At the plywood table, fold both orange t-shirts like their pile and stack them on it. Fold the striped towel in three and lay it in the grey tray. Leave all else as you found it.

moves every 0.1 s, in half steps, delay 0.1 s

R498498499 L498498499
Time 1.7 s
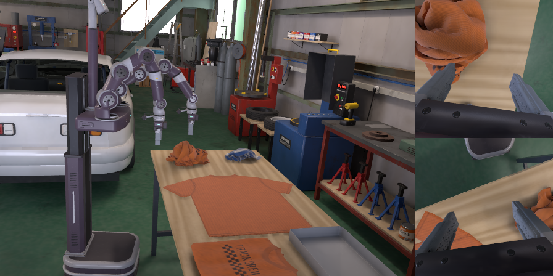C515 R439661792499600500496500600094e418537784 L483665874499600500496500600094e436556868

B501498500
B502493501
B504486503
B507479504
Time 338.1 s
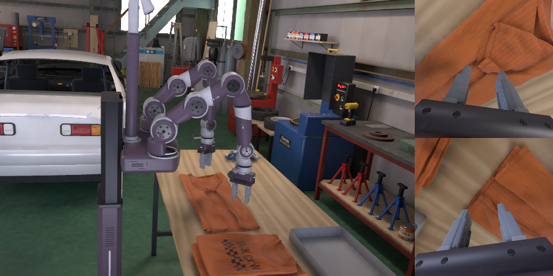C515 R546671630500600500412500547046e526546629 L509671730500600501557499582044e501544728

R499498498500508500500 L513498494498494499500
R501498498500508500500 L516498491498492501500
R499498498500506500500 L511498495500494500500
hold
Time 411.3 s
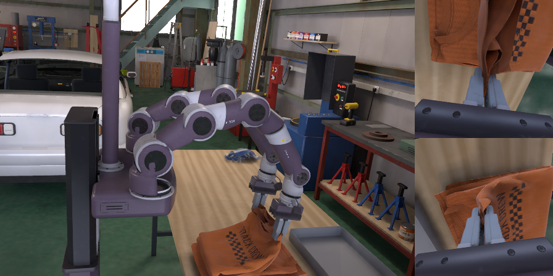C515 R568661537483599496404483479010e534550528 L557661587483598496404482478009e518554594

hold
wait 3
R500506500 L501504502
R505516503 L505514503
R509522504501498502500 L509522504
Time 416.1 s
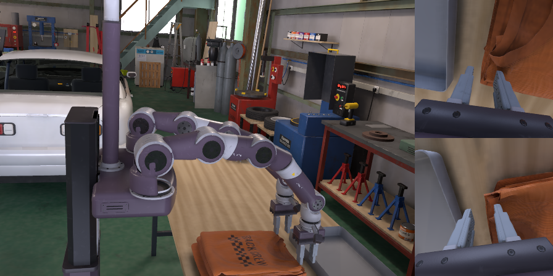C515 R597685543504600501403505478036e543582530 L586685594505600500403505478036e525589597

hold
hold
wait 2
R501476502501500496504 L500476500501500498504
R502454501500500494506 L502452499503500495506
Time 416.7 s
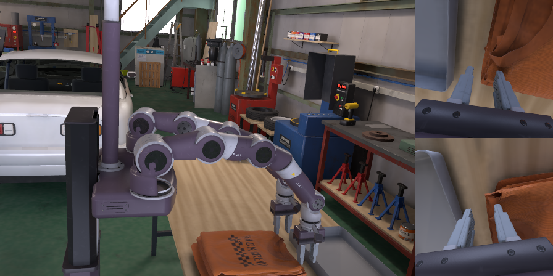C515 R598684543505600501403505478036e543582530 L586685594505600501403505478036e525589597

R494436500 L496434499
R483426499501500502500 L482426497
R467422495500500506500 L467424493499500504500
R454426491498500509503 L454426491498500509503
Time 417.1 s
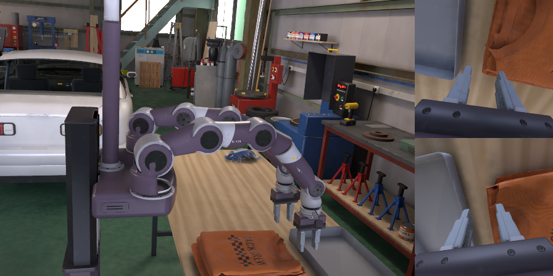C515 R596670543507600502403507478042e541569530 L585670593507600502403507478042e524575597

R444430487496500509500 L444428487499500511500
R440432486496500509500 L440432486498500509500
R440436486 L438436489
R440440488 L440438488
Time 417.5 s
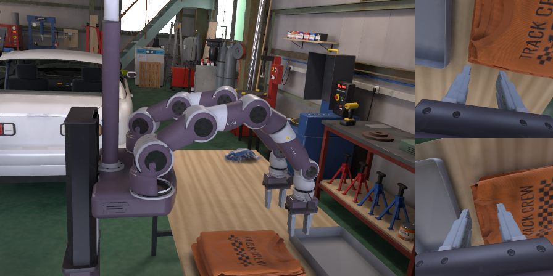C515 R585655541502600500403502478045e535552529 L573655591502600500403502478045e519556595

R438442487 L438442487
R435444485 L435444485
R431448485 L431448485
R432452487 L431452485
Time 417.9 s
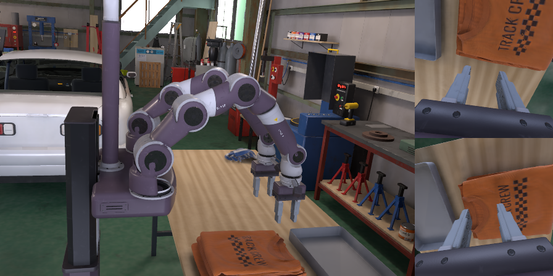C515 R572643538502600500403501478045e525537526 L560643588502600500403502478045e509540594

R440462488 L442462488
R458474491 L458474491
R477486494 L476488495
R491496498
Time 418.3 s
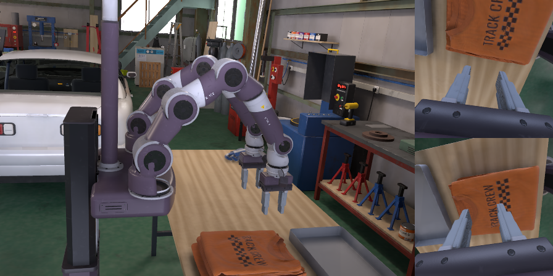C515 R561636535501600500403501478045e516527524 L549636585502600500402502478045e500529593

hold
L498498501501500502500
hold
hold
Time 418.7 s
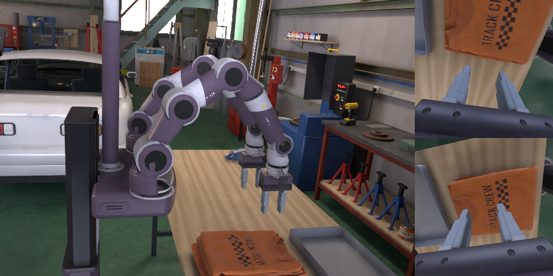C515 R561636535500600500403500478045e515526524 L549636585500600501403500478045e500529593

hold
hold
B500501500
B501504500
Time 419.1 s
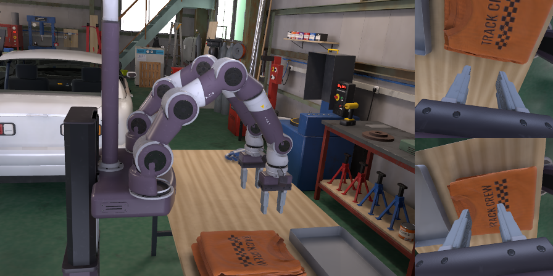C515 R560636535500600500403500478045e515526524 L549636585500600501402500478045e500529593

B501509500
B502514500
B503519500
B504524500
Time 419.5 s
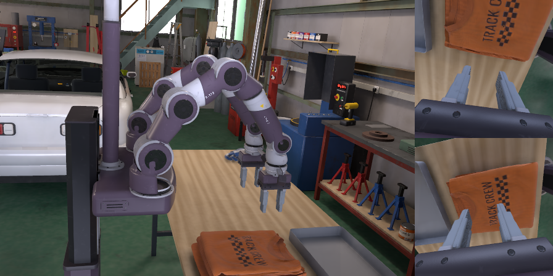C515 R560636539500600500403500478045e515526528 L549636589500600501402500478045e499529597

B504529500
B504533500
B505537499
B506541499
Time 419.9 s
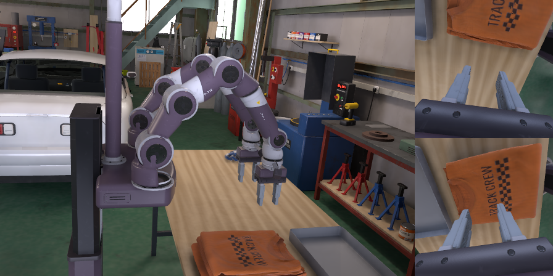C515 R559636553500600500403500478045e514526540 L548636603500600501402500478045e498529609

B507545500
B507548500
L499500504 B508552500
B508555499
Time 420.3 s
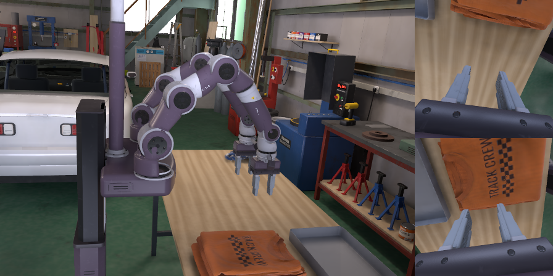C515 R558636570500600500403500478045e512526560 L546636620500600501402500478045e497529629

B508559499
B509561500
B510564500
B510566499
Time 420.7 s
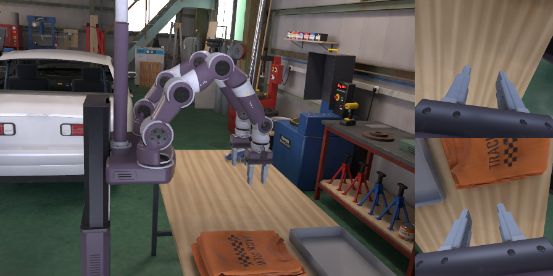C515 R555636599501600500402500478045e510526585 L544636649500600501402500478045e495529654

B510568499
B510570500
B510572500
B510573499
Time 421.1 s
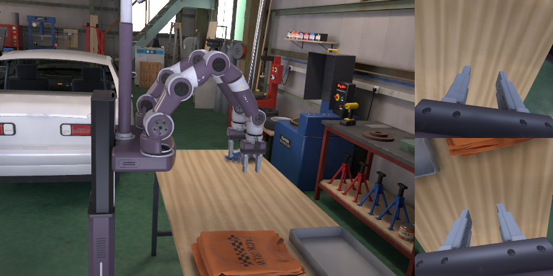C515 R553636630500600500402500478045e508526615 L542636680500600501402500478045e493529684

B511573499
B511573500
B511573500
B510573499
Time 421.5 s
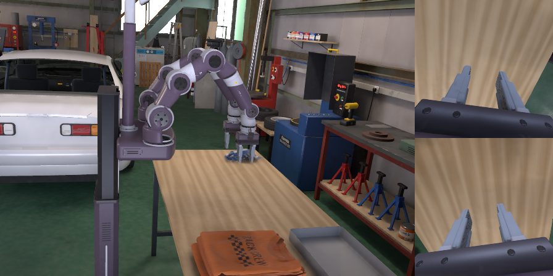C515 R551636663500600500402500478045e506526648 L540636712500600501402500478045e491529717

B510572499
B510571500
B511570500
B510569499
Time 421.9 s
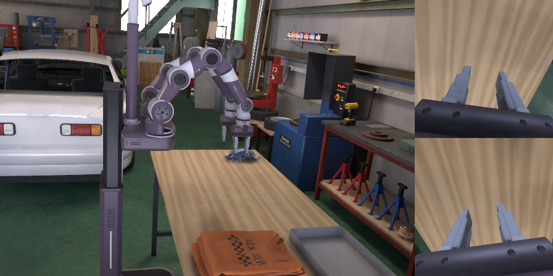C515 R548636694501600500402500478045e503526679 L537636744500600501402500479045e488529749

B510568499
B509565500
B509562500
B509559499
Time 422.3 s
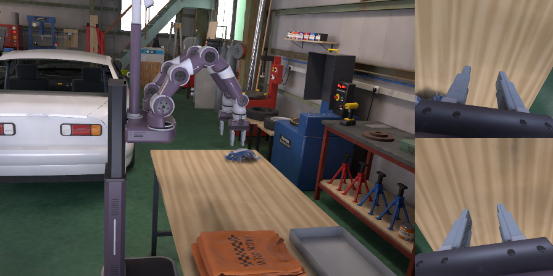C515 R546636724500600499402500478045e501526710 L535636774500600500402500479045e486529779

B509557499
B508554500
B507550500
B506546500
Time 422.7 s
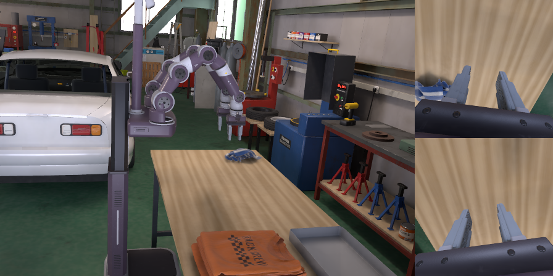C515 R545636749500600499402500479045e500526735 L534636799500600500402500479045e485529804

B506542500
B506538499
B505534499
B504530500
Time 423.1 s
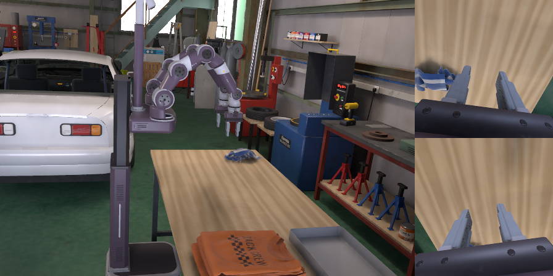C515 R543636767501600499402500479045e498526754 L532636816500600500402500479045e483529823

B504525500
B503521500
B502516500
B502511500
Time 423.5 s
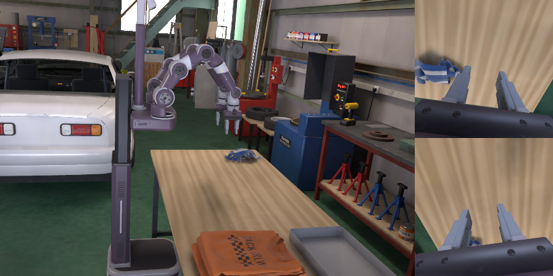C515 R543636777500600499402500479045e497526765 L532636827500600500402500479045e483529835

B501506500
L499498496
hold
hold
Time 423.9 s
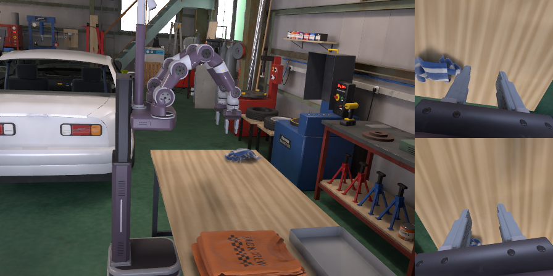C515 R542636779500600499402500479045e497526769 L532636829500600500402500479045e482529838

hold
hold
hold
B501499492
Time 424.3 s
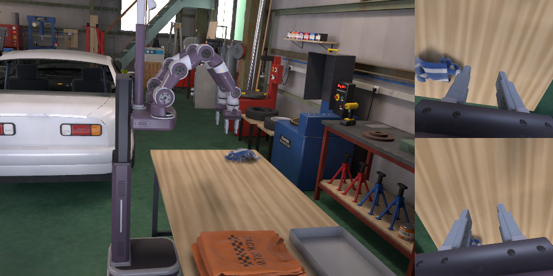C515 R542636779500600500402500479045e497526769 L532636829500600501402500479045e482529838

B504497476
B506494459
B508492447
B509491442
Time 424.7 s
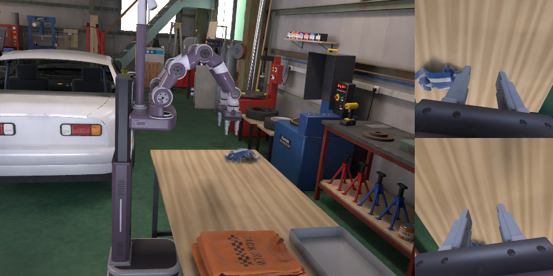C515 R542636768500600499401500488045e497526763 L536636819500600500401500488045e487529833

B509492444
B507494455
B504496470
B501498487
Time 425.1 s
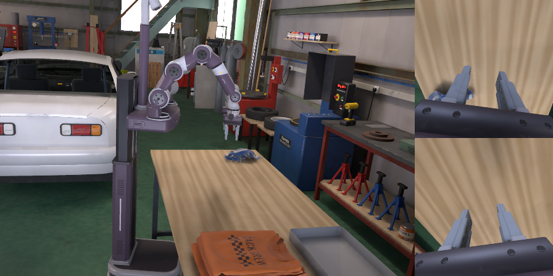C515 R540636746500600500400500503045e494526748 L542636797500600501400500503045e495529819

hold
hold
hold
hold
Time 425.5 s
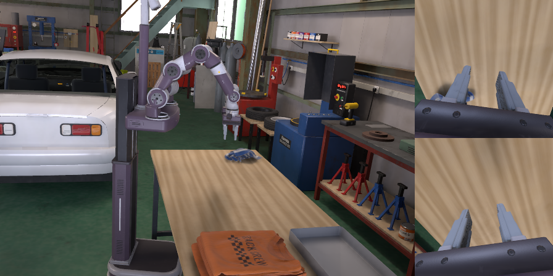C515 R539636746500600499400500504045e493526746 L541636797500600500400500504045e496529817

hold
hold
hold
hold
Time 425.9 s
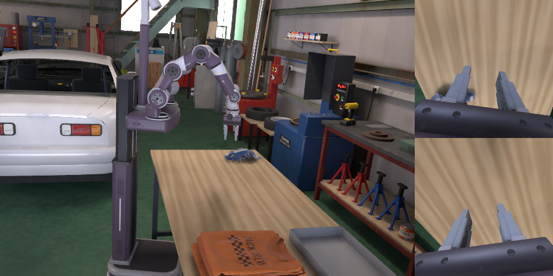C515 R540636745500600500400500504045e493526747 L542636796500600501400500504045e496529817

hold
hold
R498506501e502508499 L498506501e502508499
R498518501e502520499 L498518501e502520499
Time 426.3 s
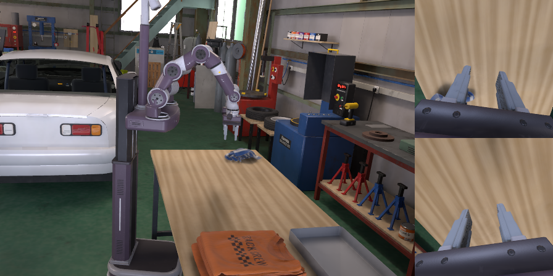C515 R540636745500600500400500504045e493526747 L542636796500600501400500504045e496529817

R498530501e500534500 L498530501e500534500
R498540501e502542499 L498540501e500542500
R498548501e506548500 L498548501e504548499
R498548501e504546501 L498548501e504546499
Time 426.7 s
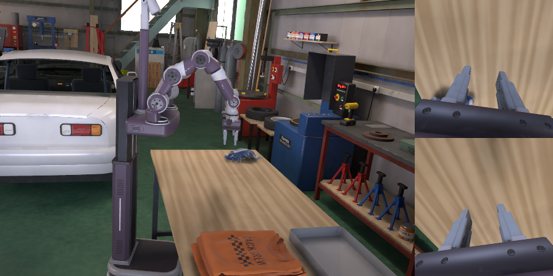C515 R540644745500600500400500504045e493533746 L542644796500600501400500504045e496536817

R499544502e502544501 L499544502e504544499
R497538503e500540500 L497538503e500540500
R496536501e500540500 L496536501e500540500
R498536501e500542500 L498538501e502542499
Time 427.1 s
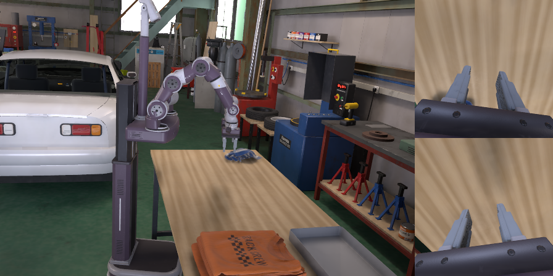C515 R539654746500600500400500504045e494542747 L542654797500600501400500504045e497545817

R498538501e502542499 L498540501e502542499
R498538501e502540499 L498538501e500542500
R498538501e500542500 L498536501e500540500
R498538501e500542500 L498538501e500542500
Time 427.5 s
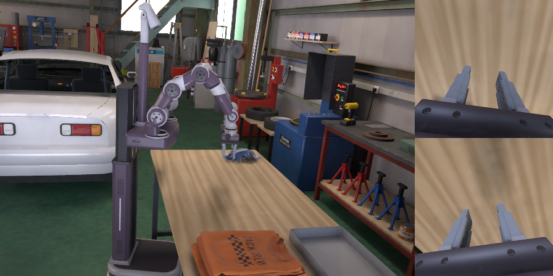C515 R539663745500600500400500504045e494551746 L542663796500600501400500504045e497554817

R498540501e502542499 L498540501e502544499
R498540501e502542499 L499540502e500542500
R499536502e500540500 L499536502e500540500
R499530502e496538501 L498530501e498536501
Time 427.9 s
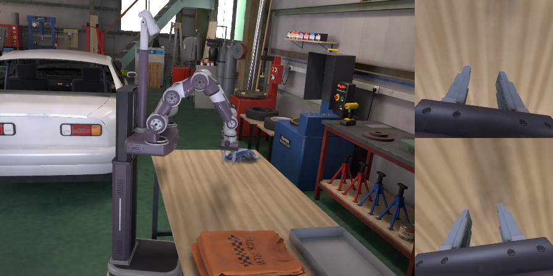C515 R540671745500600500400500504045e494561746 L542671796500600501400500504045e497564817

R498520501e494528500 L498520501e496528501
L496508501
hold
hold
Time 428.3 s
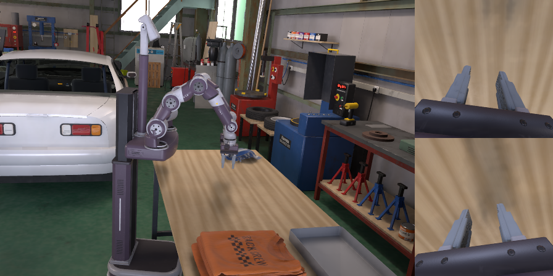C515 R540676745500600500400500504045e493566746 L542676796500600500400500504045e496569817

hold
hold
L507496525502502499500
L514490550504506499500
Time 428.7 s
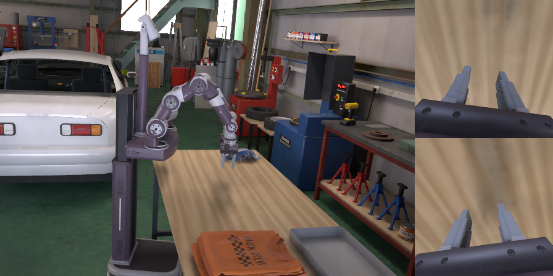C515 R540676745500600500400500504045e493566746 L542676797500600501400500504045e496569817

L523488571506510498500
L529488585508512498500
L534488588510512497500
L535490586510510497500
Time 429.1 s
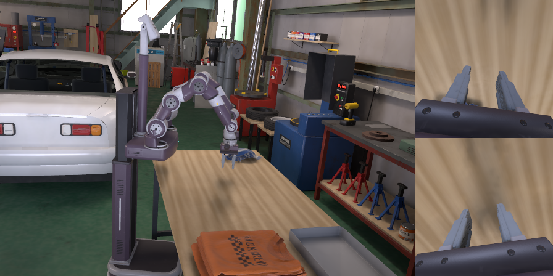C515 R540676745500600500400500504045e493566746 L548673813502600505401501512045e498568824

L537490583510510497500
L538492583510512497500
L538494581510512499500
L539494578512512497503
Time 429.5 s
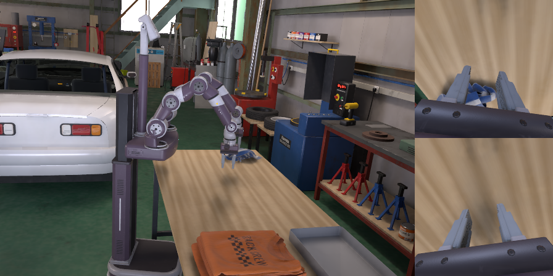C515 R540676745500600500400500504045e493566746 L556672831503599511402501520045e501569832

L541494576512512497500
L542494573510512497500
L545496570510512497500
L547496570510512497500
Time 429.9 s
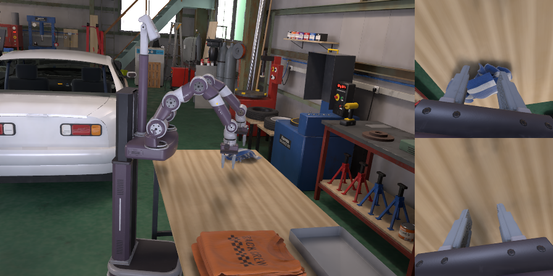C515 R540676745500600500400500504045e493566746 L564671845505598517404501528048e505572838

L546498566510512497500
L547498563509512495500
L551500562510514493500
L553504562514518492500
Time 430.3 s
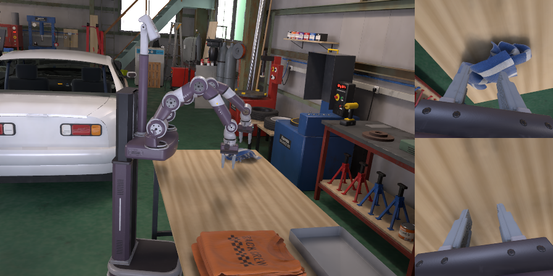C515 R540676746500600499400500504045e493566746 L576671862509597523407500538048e510578844

L559514560516522491500
L565522558516524489500
L564534556516526489500
L564540554515524487500
